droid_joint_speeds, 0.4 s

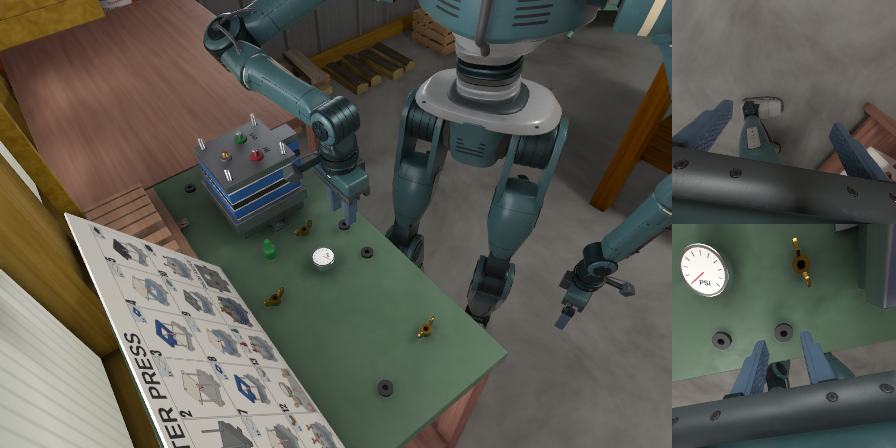R joints 56 46 -80 118 -118 87 98, 356 -160 904, 0 0 -100, -45 -89 0, 37. L joints 6 34 -93 50 -162 15 -25, 97 328 495, -1 -1 -100, 99 -17 -1, 110. Torso joints 488. Camera 853 134 1533, -55 -35 -75, -46 88 -7

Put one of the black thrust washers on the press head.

[-0.02, -0.01, -0.01, -0.03, -0.03, -0.03, -0.01, 0.66, 0.00, 0.00, 0.00, 0.00, 0.00, 0.00, 0.00, 0.00, 0.000]
